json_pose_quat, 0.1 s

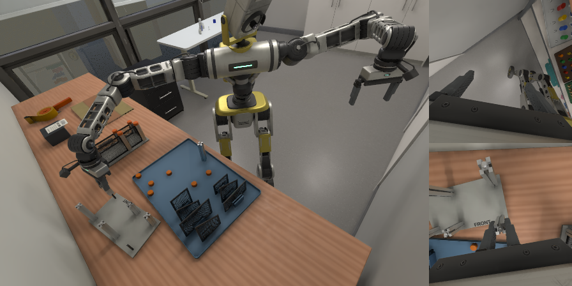R 461 -599 925, 15 -10 -98, -54 -84 0, 19. L 300 431 1069, 0 0 -100, 0 -100 0, 110. Base. Camera 923 -84 1551, -71 -8 -70, 2 99 -13
{"right": {"position": [0.461, -0.599, 0.925], "rotation": [0.026, 0.955, -0.283, 0.085], "gripper": 0.019}, "left": {"position": [0.300, 0.431, 1.069], "rotation": [0.000, 1.000, 0.001, 0.001], "gripper": 0.110}, "base": [0.000, 0.000, 0.000]}

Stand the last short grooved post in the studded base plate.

{"right": {"position": [0.461, -0.599, 0.907], "rotation": [0.025, 0.955, -0.282, 0.083], "gripper": 0.000}}
